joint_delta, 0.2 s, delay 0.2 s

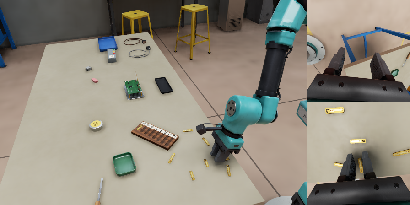R joints -30 53 112 -72 23 83, 606 99 32, 30 7 -95, 24 -97 0, 19. L joints 14 15 130 -69 23 130, 518 428 154, 32 14 -94, 95 -11 30, 59. Camera 806 685 668, 1 -82 -57, -100 2 -5

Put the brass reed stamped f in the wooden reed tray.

R508512504457494539500
